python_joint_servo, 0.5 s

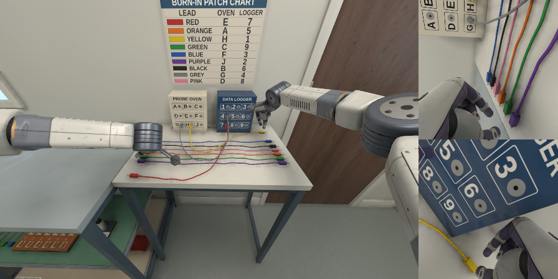R joints 111 25 -123 53 97 -49 12, 782 -276 53, 5 -26 -96, 98 22 0, 7, tips 15 31 125, 15 62 125, 6 44 74, -10 41 66, -22 39 59. L joints 118 42 -118 118 52 -92 53, 558 268 53, 10 70 -71, -99 14 -1, 7, tips 15 -31 124, 15 -63 125, 7 -43 74, -10 -40 66, -21 -39 60. Torso joints 519. Base. Head 0 34. Camera 138 0 399, 83 0 -56, 0 -100 0
right.servo_j([1.936, 0.445, -2.153, 0.926, 1.697, -0.863, 0.202])
right.gripper.move(0.007)
right.move_thumb(0.015, 0.031, 0.125)
right.move_index(0.015, 0.062, 0.125)
right.move_middle(0.006, 0.044, 0.074)
right.move_ring(-0.010, 0.041, 0.066)
right.move_little(-0.022, 0.039, 0.059)
left.servo_j([2.065, 0.726, -2.060, 2.060, 0.903, -1.602, 0.927])
left.gripper.move(0.007)
left.move_thumb(0.015, -0.031, 0.124)
left.move_index(0.015, -0.063, 0.125)
left.move_middle(0.007, -0.043, 0.074)
left.move_ring(-0.010, -0.040, 0.066)
left.move_little(-0.021, -0.039, 0.060)
torso.move(0.519)
base.move(0.000, 0.000, 0.000)
head.move(0.001, 0.599)

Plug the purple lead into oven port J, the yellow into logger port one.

right.servo_j([1.889, 0.394, -2.173, 0.904, 1.556, -0.921, 0.503])
right.move_thumb(0.015, 0.031, 0.124)
right.move_index(0.015, 0.063, 0.125)
right.move_little(-0.021, 0.039, 0.059)
left.servo_j([2.008, 0.669, -2.089, 2.018, 0.908, -1.663, 1.031])
left.move_middle(0.006, -0.043, 0.074)
left.move_ring(-0.010, -0.040, 0.065)
torso.move(0.518)
head.move(-0.001, 0.600)
